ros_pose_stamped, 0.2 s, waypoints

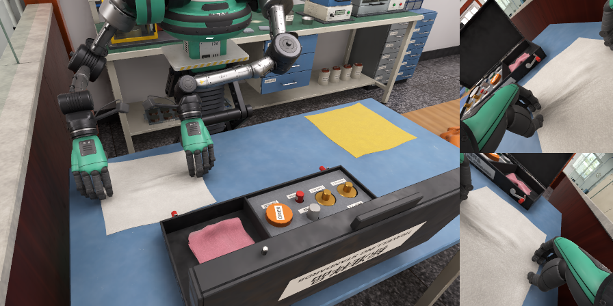R 405 -430 16, 4 -1 -100, 100 -1 4, 23, tips 15 28 124, 21 66 125, 4 67 125, -13 65 122, -28 67 109. L 419 -206 13, 4 -1 -100, -99 12 -4, 13, tips 16 -37 122, 21 -63 124, 4 -66 124, -12 -64 122, -28 -66 109. Base. Camera 1025 -368 546, -72 33 -61, 41 91 1
right_pose: {position: {x: 0.4052, y: -0.4302, z: 0.0160}, orientation: {x: 0.710, y: 0.704, z: 0.011, w: 0.017}}
right_gripper: {position: 0.0234}
right_thumb: {thumb_x: 0.0150, thumb_y: 0.0284, thumb_z: 0.1243}
right_index: {index_x: 0.0207, index_y: 0.0662, index_z: 0.1252}
right_middle: {middle_x: 0.0039, middle_y: 0.0674, middle_z: 0.1251}
right_ring: {ring_x: -0.0128, ring_y: 0.0653, ring_z: 0.1218}
right_little: {little_x: -0.0280, little_y: 0.0672, little_z: 0.1093}
left_pose: {position: {x: 0.4195, y: -0.2059, z: 0.0133}, orientation: {x: -0.665, y: 0.747, z: -0.017, w: 0.010}}
left_gripper: {position: 0.0127}
left_thumb: {thumb_x: 0.0157, thumb_y: -0.0369, thumb_z: 0.1216}
left_index: {index_x: 0.0206, index_y: -0.0629, index_z: 0.1238}
left_middle: {middle_x: 0.0040, middle_y: -0.0662, middle_z: 0.1241}
left_ring: {ring_x: -0.0123, ring_y: -0.0638, ring_z: 0.1216}
left_little: {little_x: -0.0277, little_y: -0.0660, little_z: 0.1095}
base: {forward: 0.0000, left: 0.0000, turn_left: 0.000}

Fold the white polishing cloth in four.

right_pose: {position: {x: 0.4055, y: -0.4307, z: 0.0119}, orientation: {x: 0.710, y: 0.704, z: 0.012, w: 0.017}}
right_gripper: {position: 0.0209}
right_thumb: {thumb_x: 0.0155, thumb_y: 0.0325, thumb_z: 0.1232}
right_index: {index_x: 0.0208, index_y: 0.0643, index_z: 0.1248}
right_middle: {middle_x: 0.0039, middle_y: 0.0671, middle_z: 0.1251}
right_ring: {ring_x: -0.0128, ring_y: 0.0630, ring_z: 0.1217}
right_little: {little_x: -0.0280, little_y: 0.0653, little_z: 0.1093}
left_pose: {position: {x: 0.4206, y: -0.2057, z: 0.0105}, orientation: {x: -0.665, y: 0.747, z: -0.017, w: 0.011}}
left_gripper: {position: 0.0002}
left_thumb: {thumb_x: 0.0167, thumb_y: -0.0453, thumb_z: 0.1192}
left_index: {index_x: 0.0206, index_y: -0.0584, index_z: 0.1231}
left_middle: {middle_x: 0.0039, middle_y: -0.0631, middle_z: 0.1238}
left_ring: {ring_x: -0.0123, ring_y: -0.0636, ring_z: 0.1216}
left_little: {little_x: -0.0277, little_y: -0.0649, little_z: 0.1095}
